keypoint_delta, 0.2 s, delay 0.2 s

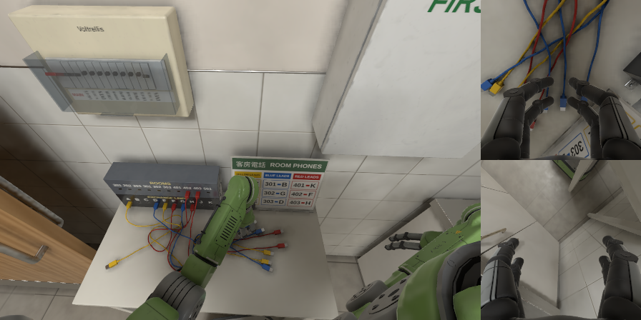R 533 674 190, 0 100 0, -72 0 69, 126, tips 18 -74 147, 18 74 147, -18 74 147, -18 -74 147. L 3 761 334, -1 100 -1, -50 0 87, 22, tips 18 19 147, 18 -19 146, -18 -19 146, -18 19 147. Base. Camera 1654, 0 75 66, 100 0 0

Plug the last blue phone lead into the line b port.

R500500500 L517509522504501497500501505t500500499i500500500m500500500r500500500 B500500500
